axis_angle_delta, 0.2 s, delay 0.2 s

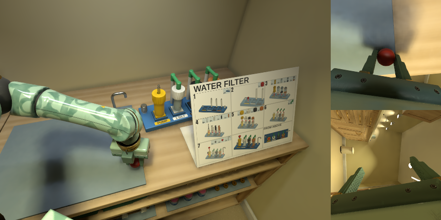R -191 -203 744, -79 54 29, 0 -47 88, 110. L 346 216 895, 1 1 -100, 24 -97 -1, 39. Base. Camera 127 27 1423, 67 23 -71, 33 -94 0

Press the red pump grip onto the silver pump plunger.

right position: 0.0 0.0 0.0
left position: 0.1 0.0 0.6; gripper: 2.8
base: 0.0 0.0 0.0
